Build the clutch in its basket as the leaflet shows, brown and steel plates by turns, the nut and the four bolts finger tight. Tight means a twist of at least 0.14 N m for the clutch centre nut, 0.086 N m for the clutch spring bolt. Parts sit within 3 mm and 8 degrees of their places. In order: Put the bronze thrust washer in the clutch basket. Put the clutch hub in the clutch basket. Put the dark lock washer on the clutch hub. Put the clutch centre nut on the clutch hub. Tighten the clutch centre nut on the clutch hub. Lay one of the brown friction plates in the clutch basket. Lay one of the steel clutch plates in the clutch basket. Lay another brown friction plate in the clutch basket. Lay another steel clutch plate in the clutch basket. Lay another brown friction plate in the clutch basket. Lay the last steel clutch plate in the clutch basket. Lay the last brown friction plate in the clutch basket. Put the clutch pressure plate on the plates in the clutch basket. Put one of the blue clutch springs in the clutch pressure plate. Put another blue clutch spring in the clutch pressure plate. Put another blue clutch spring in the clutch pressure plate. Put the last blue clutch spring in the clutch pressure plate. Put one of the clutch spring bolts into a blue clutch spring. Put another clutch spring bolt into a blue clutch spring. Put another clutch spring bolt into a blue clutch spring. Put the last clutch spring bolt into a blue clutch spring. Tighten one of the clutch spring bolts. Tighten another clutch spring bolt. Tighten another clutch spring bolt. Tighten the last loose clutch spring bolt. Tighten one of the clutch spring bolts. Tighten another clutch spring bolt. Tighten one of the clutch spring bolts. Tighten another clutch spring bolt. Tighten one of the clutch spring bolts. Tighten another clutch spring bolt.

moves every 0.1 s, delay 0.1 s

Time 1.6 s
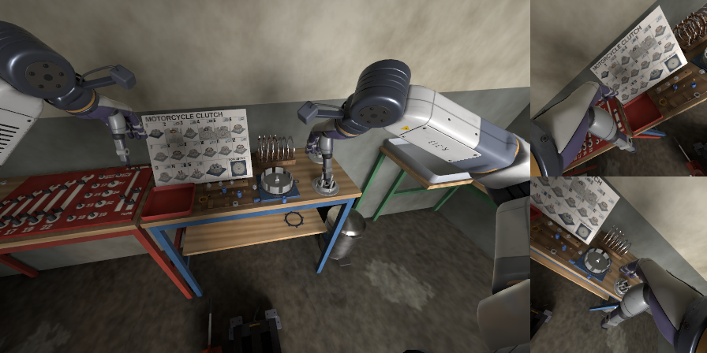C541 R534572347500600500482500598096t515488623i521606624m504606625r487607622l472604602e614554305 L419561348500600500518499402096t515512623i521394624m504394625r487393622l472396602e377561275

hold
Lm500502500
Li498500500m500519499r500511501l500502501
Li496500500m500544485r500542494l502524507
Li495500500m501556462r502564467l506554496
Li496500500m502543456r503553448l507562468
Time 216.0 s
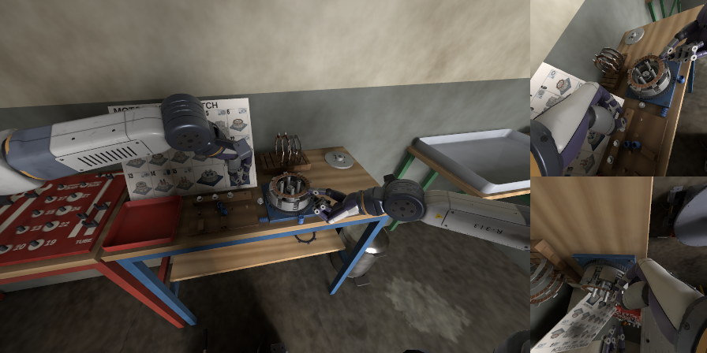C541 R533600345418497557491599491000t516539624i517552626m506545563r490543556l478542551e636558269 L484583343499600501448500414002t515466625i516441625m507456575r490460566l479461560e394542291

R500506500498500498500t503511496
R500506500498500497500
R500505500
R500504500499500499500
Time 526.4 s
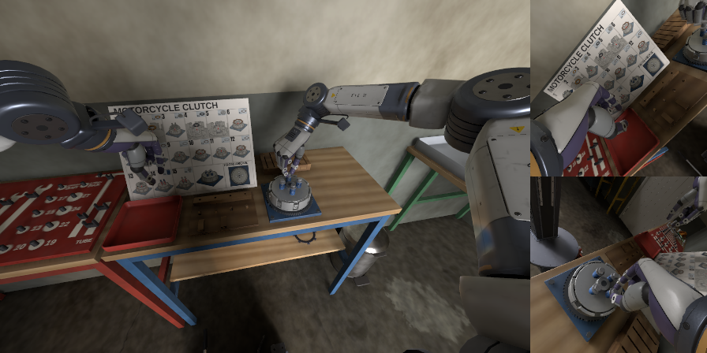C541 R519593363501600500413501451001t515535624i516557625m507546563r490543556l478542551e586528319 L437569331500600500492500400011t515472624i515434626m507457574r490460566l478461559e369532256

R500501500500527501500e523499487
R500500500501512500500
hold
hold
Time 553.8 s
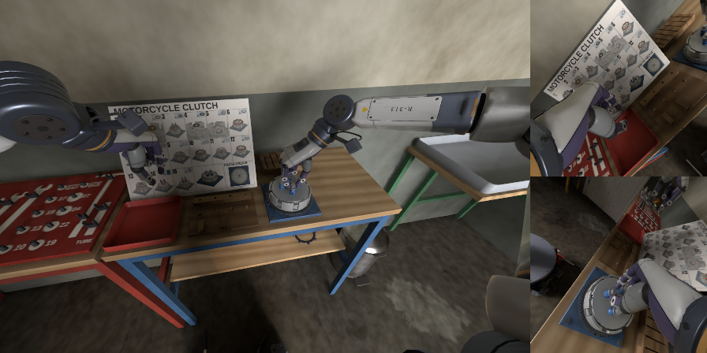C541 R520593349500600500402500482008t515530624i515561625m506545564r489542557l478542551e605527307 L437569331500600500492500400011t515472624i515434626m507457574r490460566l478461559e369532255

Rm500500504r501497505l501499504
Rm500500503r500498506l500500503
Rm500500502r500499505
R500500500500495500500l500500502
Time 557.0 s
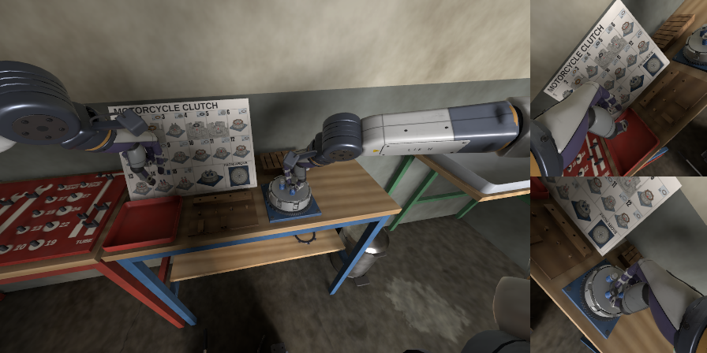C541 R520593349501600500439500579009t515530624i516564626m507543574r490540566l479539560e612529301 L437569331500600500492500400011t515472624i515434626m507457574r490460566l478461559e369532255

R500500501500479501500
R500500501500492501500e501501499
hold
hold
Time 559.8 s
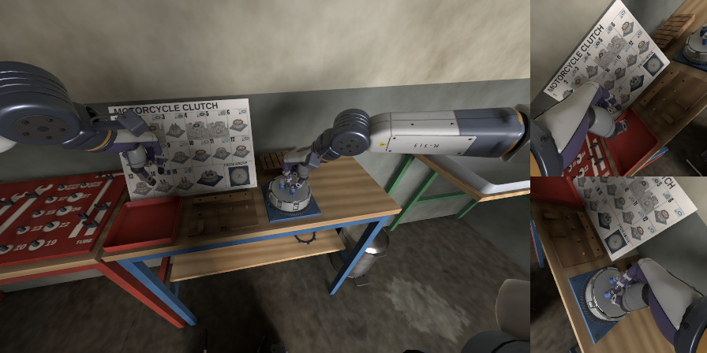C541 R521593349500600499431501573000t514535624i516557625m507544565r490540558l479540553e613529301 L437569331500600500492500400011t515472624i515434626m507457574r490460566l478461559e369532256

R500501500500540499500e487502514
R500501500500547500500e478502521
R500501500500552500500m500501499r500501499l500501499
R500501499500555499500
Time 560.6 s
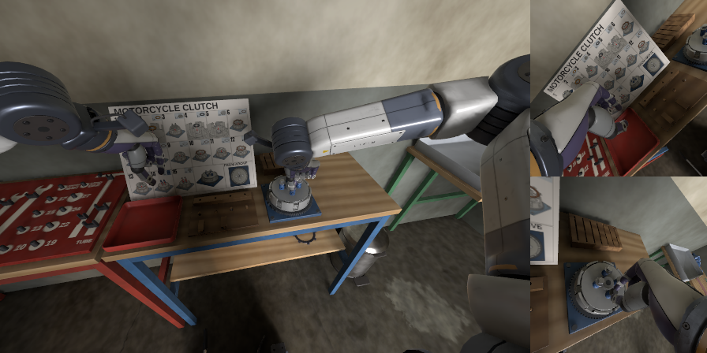C541 R521593349499600500557500582001t514535624i516556625m507545563r490543556l478542551e589523315 L437569331500600500492500400011t515472624i515434626m507457574r490460566l478461559e369532256

R499501499499556499500e454490510
R499501500499557499500e458489505
R499501500500558500500
R499501500500557500500t504516495
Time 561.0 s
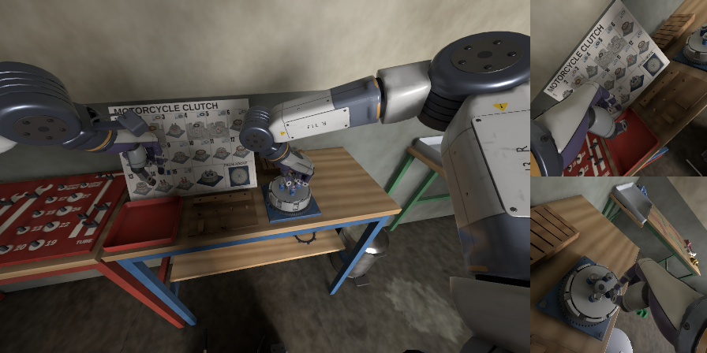C541 R521593349501600500599499514001t513535624i516556625m507545563r490543556l478542551e570519320 L437569331500600500492500400011t515472624i515434626m507457574r490460566l478461559e369532256

R499501500499556501500e487511507
R499501500499557501500
R499501500500558501500
R499501501500557501500
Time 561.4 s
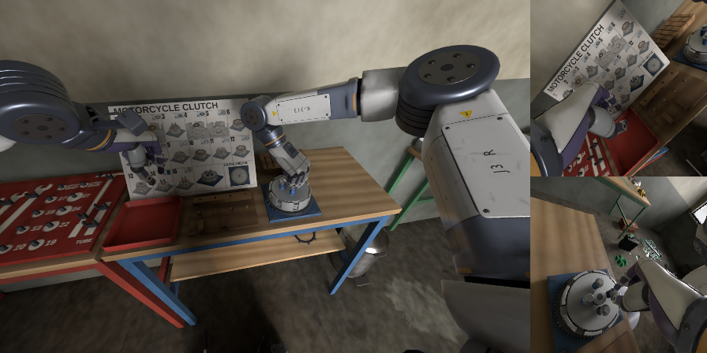C541 R521593348501600500571499430001t514535624i516557625m507545563r490543556l478542551e565524323 L437569331500600500492500400011t515472624i515434626m507457574r490460566l478461559e369532256

R499501501500557501500e517506500
R499501501500557501500
R499501501500557501500
R500501501500557501500
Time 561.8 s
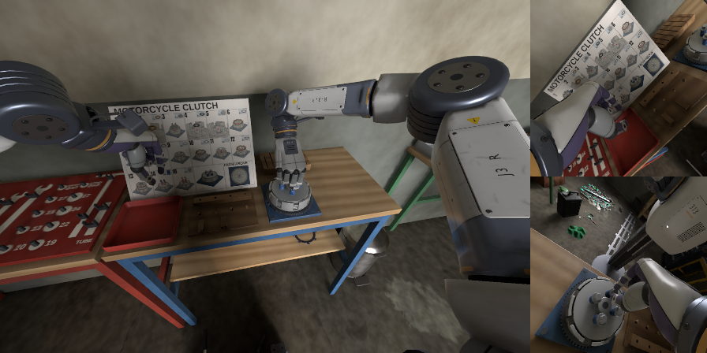C541 R520593348502600500508500400001t514535624i516557625m507545563r490543556l478542551e570526322 L437569331500600500492500400011t515472624i515434626m507457574r490460566l478461559e369532256

R500501502500557501500e546503486
R500501502501558501500t505516495i502488496
R500501501501558501500e551503477
R500501501501556501500
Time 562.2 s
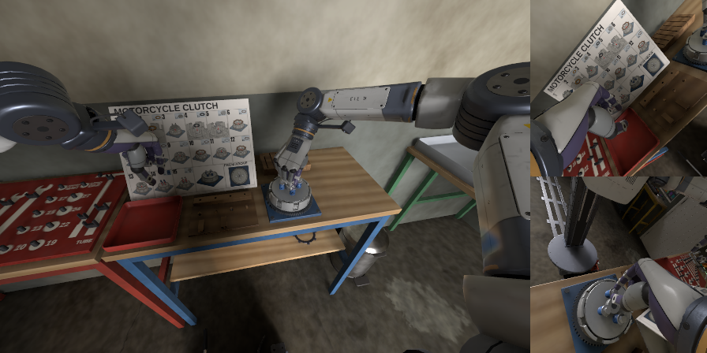C541 R520593349502600500432501426001t514535624i516557625m507545563r490543556l478542551e587526317 L437569331500600500492500400011t515472624i515434626m507457574r490460566l478461559e369532256

R501501501501547501500e540504476
R500501501501536501500
R500501501501520502500
hold
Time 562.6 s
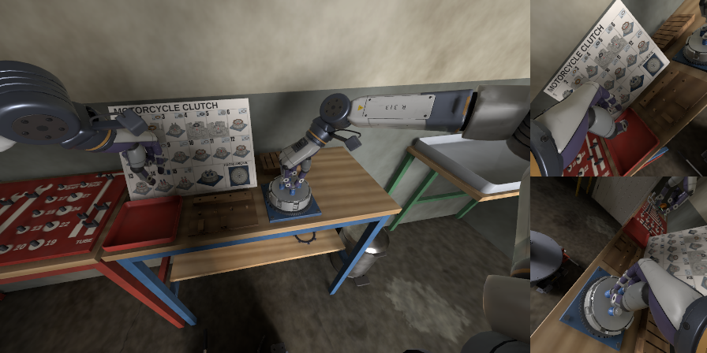C541 R520593349501600499402501478001t515535625i516557625m507545563r490543556l478542551e603527309 L437569331500600500492500400011t515472624i515434626m507457574r490460566l478461559e369532256

hold
R500501500500500500500
hold
Rt502508498i501494498
Rt500499500i500499500
Rt500498500i500502500
Rt500496500i499504500
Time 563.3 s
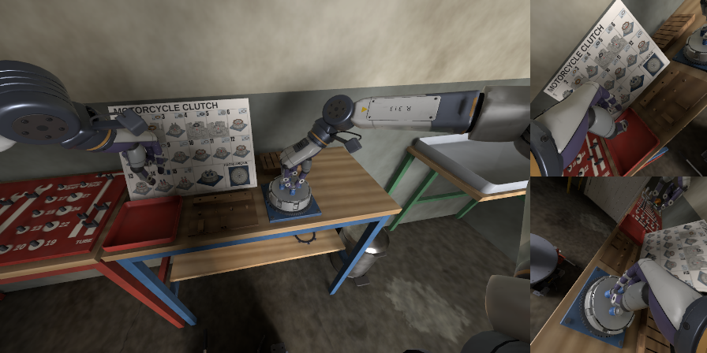C541 R520593349500600499402500481001t515534625i516557626m507545563r490543556l478542551e604526307 L437569331500600500492500400011t515472624i515434626m507457574r490460566l478461559e369532256

Rt500495500i499506500m500500502r500499502l500499501
Rt501495500i499507500m500499505r501496504l501498505
Rt500498500m500499504r500499505l500499503
Ri500501500m499499507r500499503l501498506
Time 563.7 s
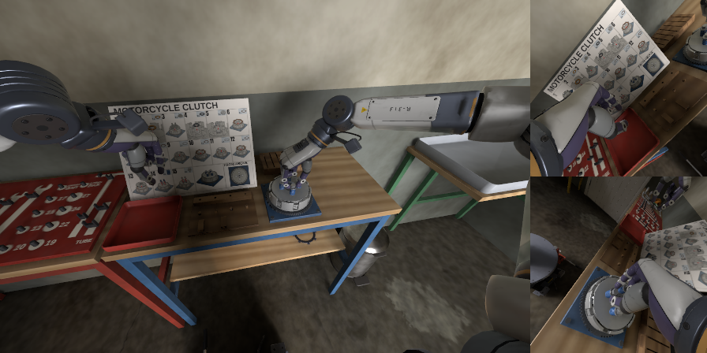C541 R520593349500600499402500481009t515529625i515563626m507544565r490542557l478541552e604526307 L437569331500600500492500400011t515472624i515434626m507457574r490460566l478461559e369532255

Rm499501504r500501505
Rt500501500m499501504
R500499500500494500500m500500502l500500502
R500500500500482500500m500500502r500500502
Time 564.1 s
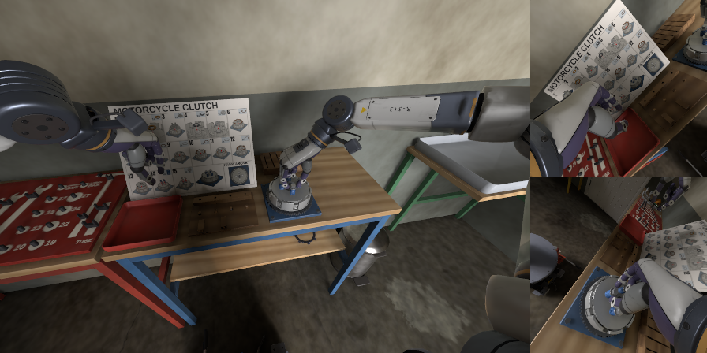C541 R520593349500600499402500480010t515529625i515564626m506544571r490541564l479539558e604527308 L437569331500600500492500400011t515472624i515434626m507457574r490460566l478461559e369532256

R499500500500467500500m500500502l500500501
R499501500500454500500m500500502
R499501500500446500500r500499501
R499500500499443500500
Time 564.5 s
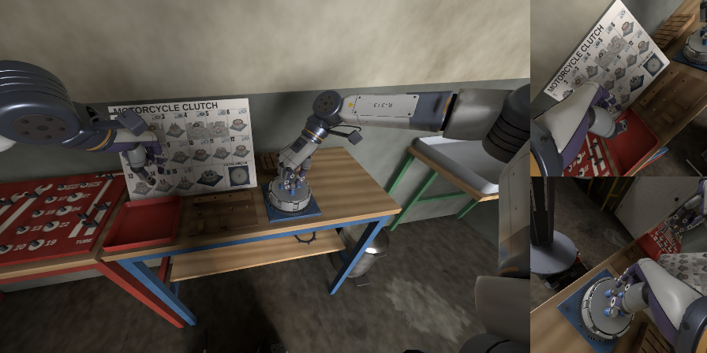C541 R520593349500600500419500442009t515530625i515564626m506544573r490541565l478539559e597530314 L437569331500600500492500400011t515472624i515434626m507457574r490460566l478461559e369532256

R499500499499443500500e453503522
R500500499500444499500
R500500499500443499500
R500500500500443499500e464494507
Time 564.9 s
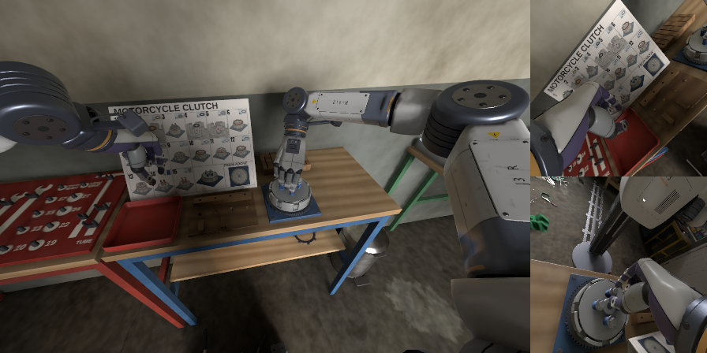C541 R520594349500600500488500401009t515530625i515564626m506544574r490540566l478539559e579533322 L437570331500600500492500400011t515472624i515434626m507457574r490460566l478461559e369532255

R500500500500443499500e467484502
R501500500500443499500e472474496
R501499499500443499500e481475494
R501499499500444500500e488473490
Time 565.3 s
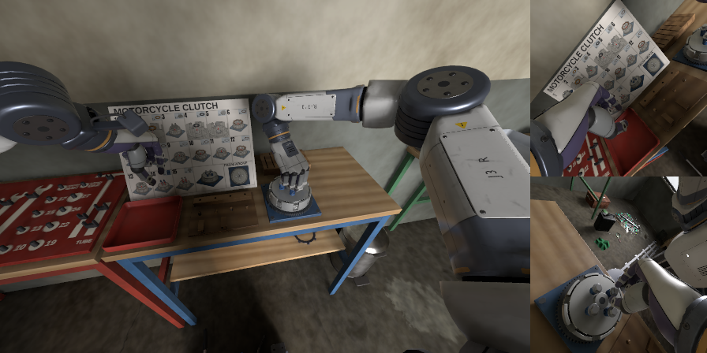C541 R520594348500600499564500423009t515530625i515564626m506544574r490540566l478539559e566527323 L437570331500600500492500400011t515472624i515434626m507457574r490460566l478461559e369532255

R501500500500443500500
R501500501500443500500e508482490
R501500501500444500500
R501499500500444500500
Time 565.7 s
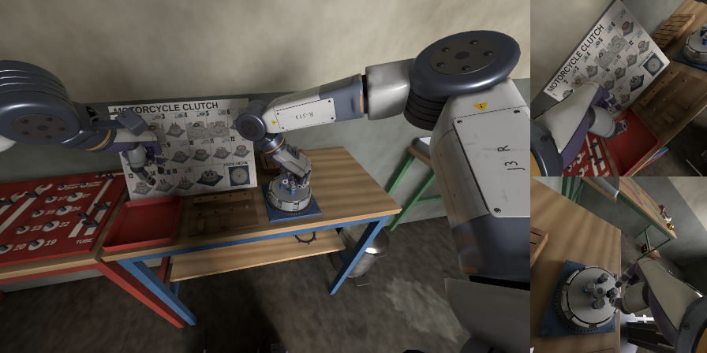C541 R521593349500600499600500495009t515530625i515564626m506544574r490540566l478539559e565518320 L437569331500600500492500400011t515472624i515434626m507457574r490460566l478461559e369532255

R500500500500444500500
R500500500500444500500
R500500500500443501500
R501500500500444501500
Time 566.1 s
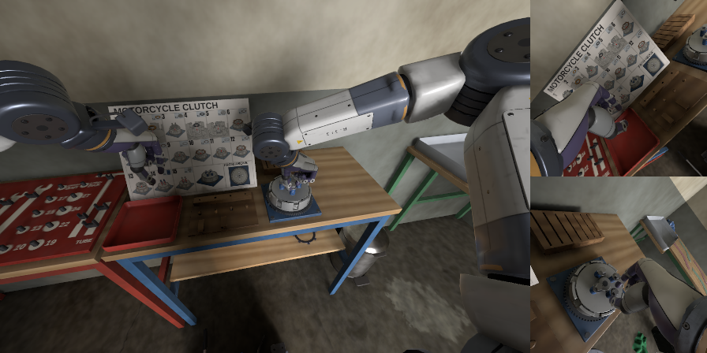C541 R521593349501600499572500570009t515530625i515564626m506544574r490540566l478539559e578516316 L437569331500600500492500400011t515472624i515434626m507457574r490460566l478461559e369532255

R501500501500444501500
R500500501500444501500e552518477
R500500501500446501500
R500500500500451501500
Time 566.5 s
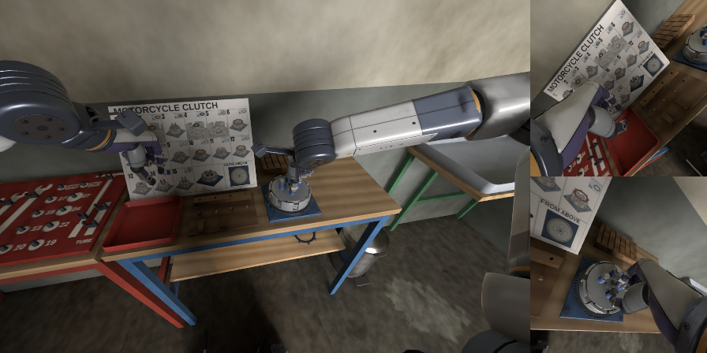C541 R520593349501600499498501600009t515530625i515564626m506544574r490540566l478539559e599521308 L437569331500600500492500400011t515472624i515434626m507457574r490460566l478461559e369532255

R500500501500455501500
R500500501499461501500e519513489
R500500502499468501500
R500500502500481501500
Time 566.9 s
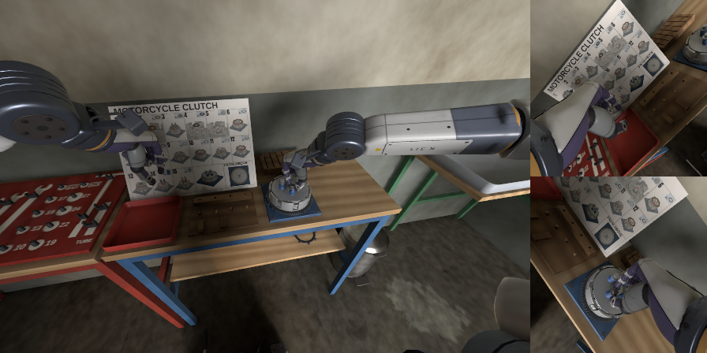C541 R520593349501600500437501577009t515530625i515564626m506544574r490540566l478539559e612528301 L437569331500600500492500400011t515472624i515434626m507457574r490460566l478461559e369532255

hold
hold
hold
Rt500506500i500494500
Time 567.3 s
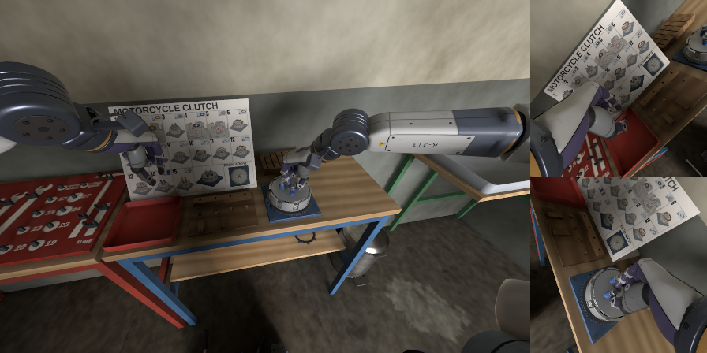C541 R520593349501600500425500566009t515530625i515564626m506544574r490540566l478539559e613530301 L437570331500600500492500400011t515472624i515434626m507457574r490460566l478461559e369532256

hold
Rt500506500i500494500
Rt500501500i501494500
Rt500504499i500497499
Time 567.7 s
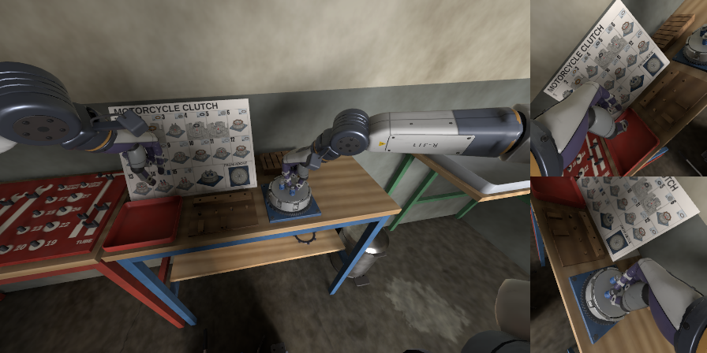C541 R521593349501600500425500566003t515533625i516559626m506544574r490540566l478539559e613530301 L437569331500600500492500400011t515472624i515434626m507457574r490460566l478461559e369532256

Rt501509497i501493497m500500499r500500499l501500499
R500501500t501512496i502491496m500500497r500500497l501501498
Rt501513496i502490497l501500497
Rt501513496i502489497m500500497r500500497
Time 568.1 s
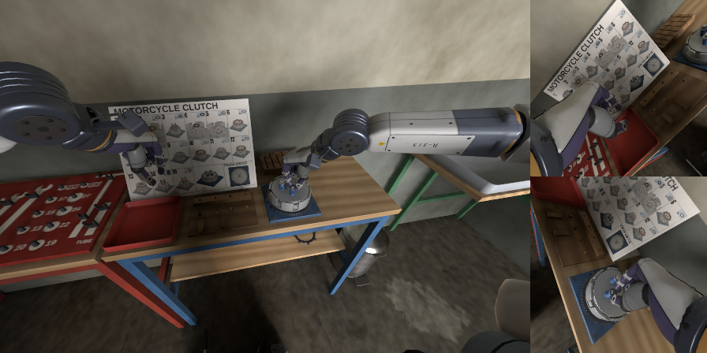C541 R521593349501600500425500566001t515534625i516557625m506544572r490540564l479539558e613530301 L437569331500600500492500400011t515472624i515434626m507457574r490460566l478461559e369532256

Rt501514496i502488496m500500497r500500497l500500498
Rt502515495i502487495m500500497r500500497l500500498
Rt502517495i502486495m500500497r500500497l500501498
R500501499499507500500
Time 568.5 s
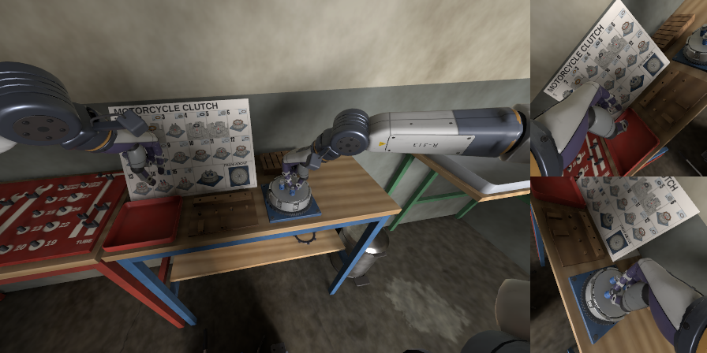C541 R521593349500600500425500566001t515534625i517556625m506544569r490540560l479539555e613530301 L437570331500600500492500400011t515472624i515434626m507457574r490460566l478461559e369532255

R501501499499519501500m500500497r500501497l501501498
R501502499499532501500e491496506
R501502499499541500500m500500497l500501498e486503514
R500502499500547499500
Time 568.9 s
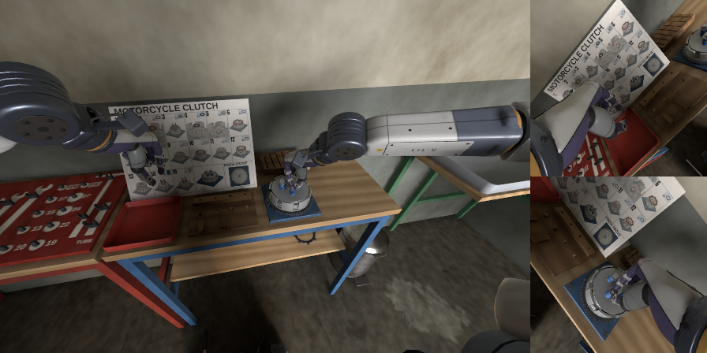C541 R521593349499600499457501590000t514536625i516557626m506544566r491541558l479541553e611529303 L437569331500600500492500400011t515472624i515434626m507457574r490460566l478461559e369532256

R500502500500552499500t504515495m500501497r499501498l500501499
R500502499500556499500
R500502499499557499500
R500502499499557499500e445486523
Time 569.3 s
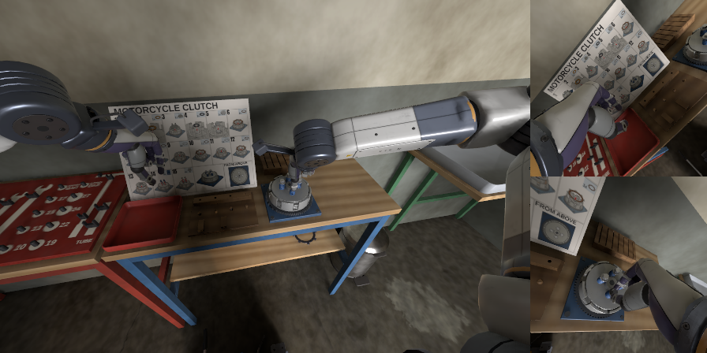C541 R521593349499600499531501595001t514535625i516557626m506545563r490542556l479542552e594524313 L437569331500600500492500400011t515472624i515434626m507457574r490460566l478461559e369532256

R500502499499558499500r500502499l500500499e446487519
R500502499499557498500e450490514
R499502499499556499500e455490509
R499502500499557499500e461494507
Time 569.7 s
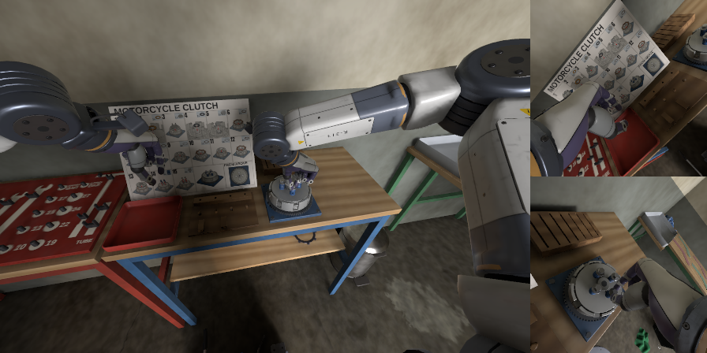C541 R521593349499600500591501542001t515535625i516557626m506545563r490543556l478542551e574519319 L437569331500600500492500400011t515472624i515434626m507457574r490460566l478461559e369532256

R499502500499558499500e469501507
R499502500499557500500
R499502500499557500500
R499502500499558500500e495512506
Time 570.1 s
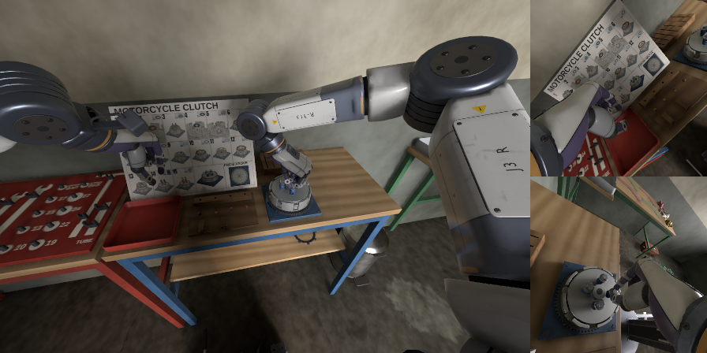C541 R521593348500600500592500461001t514535625i516556626m506545563r490543556l478542551e565522322 L437569331500600500492500400011t515472624i515434626m507457574r490460566l478461559e369532256

R499502500499557500500
R500502500499557500500
R500502501500557500500e518507500
R500502501500557500500
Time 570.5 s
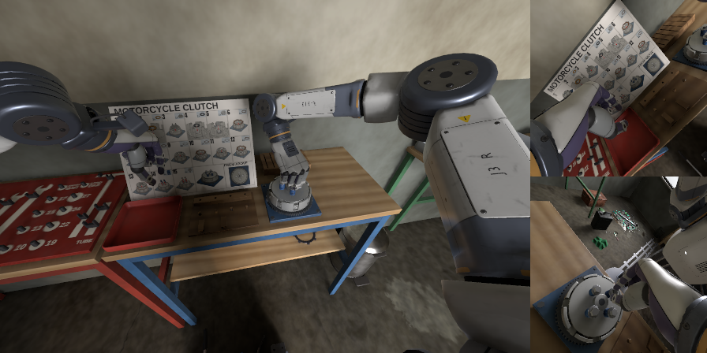C541 R520593348500600500535499406001t514535625i516556626m506545563r490543556l478542551e568525323 L437569331500600500492500400011t515472624i515434626m507457574r490460566l478461559e369532255

R500502501500557501500
R500502501500558501500t505517495i502487495
R500502501500558501500e547504486
R501502501499557500500
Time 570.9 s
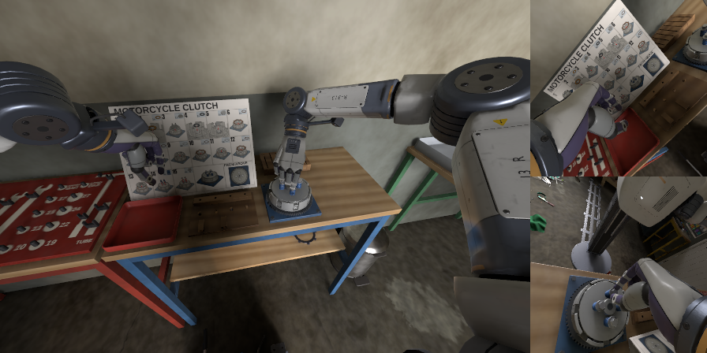C541 R520593349500600500465500407001t514535625i516556626m506545563r490543556l478542551e579526320 L437569331500600500492500400011t515472624i515434626m507457574r490460566l478461559e369532256

R501502501499558500500e551505477
R501502501500556500500e549506474
R501502500500547501500
R501502500500534501500e527503482
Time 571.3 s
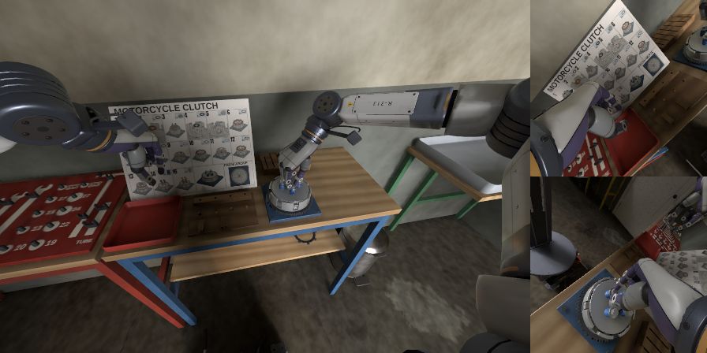C541 R520593349501600499409500460001t514535625i516556626m506545563r490543556l478542551e598527312 L437569331500600500492500400011t515472624i515434626m507457574r490460566l478461559e369532256

R500502500500518501500
R500502500500507501500
hold
hold
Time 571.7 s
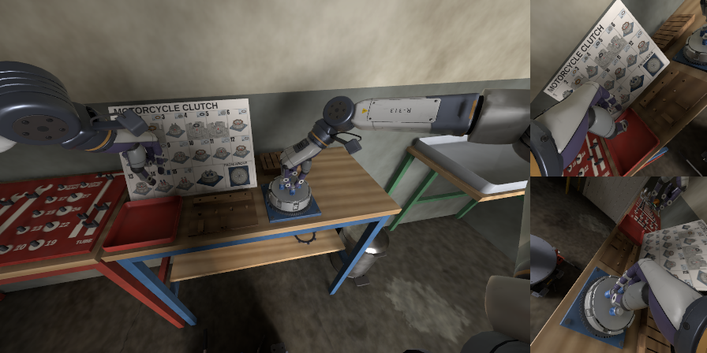C541 R520593349499600499402499482001t514535625i516557626m506545563r490543556l478542551e605528307 L437569331500600500492500400011t515472624i515434626m507457574r490460566l478461559e369532256

R500500500
hold
hold
hold
Rt504513495i501489496
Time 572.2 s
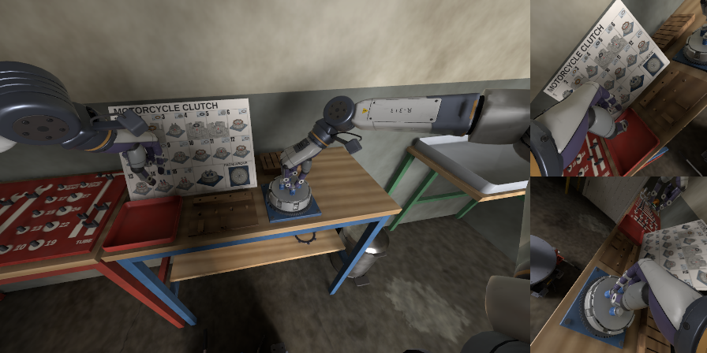C541 R520593349499600499402499482001t515535625i516557626m506545563r490543556l478542551e605528307 L437569331500600500492500400011t515472624i515434626m507457574r490460566l478461559e369532255

Rt502505499i501496499
Rt500499500i500501500
Rt500497500i500503500
Rt500496500i499505500
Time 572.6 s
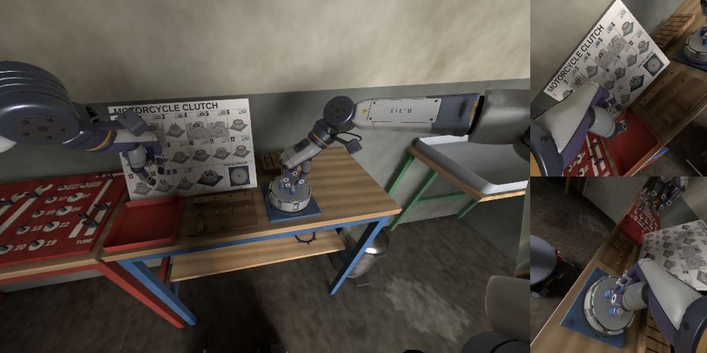C541 R520593349499600499402499482003t515534625i516558626m506545563r490543556l478542551e605528307 L437569331500600500492500400011t515472624i515434626m507457574r490460566l478461559e369532255

Rt500494499i499507499m500501503r500499502l500499501
Rt500496500m500499507r500498506l500498505
Rt500499500i499503500m500499505r500498505l500499504
Rm500498506r500498507l501499506
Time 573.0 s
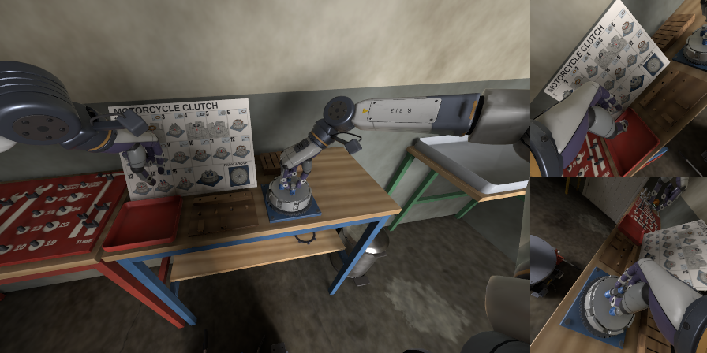C541 R520594349499600499402499482011t514529625i515564625m507545566r490542558l478541552e605528307 L437569331500600500492500400011t515472624i515434626m507457574r490460566l478461559e369532255

Ri500499500m500501503
R500500500500499500500m500501503r500499504l501499504
R500501500500489500500m500500502r500500502l500500502
R500501499501476500500m500500502
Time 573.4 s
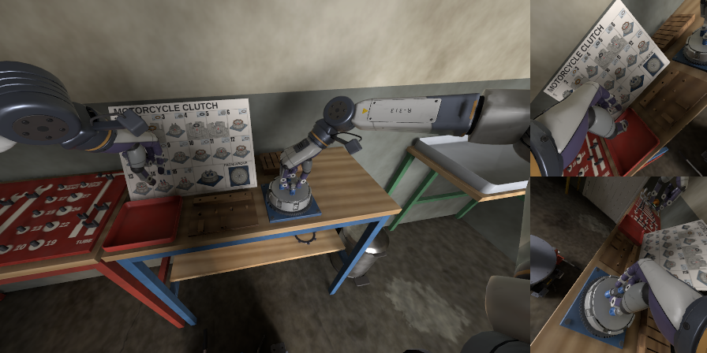C541 R520593349499600499402499481010t515529625i515564625m507545571r490540564l479539558e605528307 L437569331500600500492500400011t515472624i515434626m507457574r490460566l478461559e369532255

R500502500501461500500r500500501l500500501
R500501500500450500500m500500502
R499501500500445500500
R499500499500443500500e454504524
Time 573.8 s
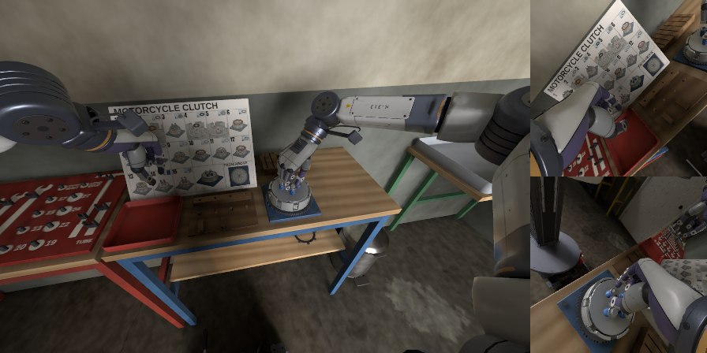C541 R520594349499600500424499436010t515529625i515564625m507544573r490540566l479539560e596532315 L437569331500600500492500400011t515472624i515434626m507457574r490460566l478461559e369532256

R499500499500443500500
R500499499500443499500
R500500500500444499500
R500500500500443499500e465487504
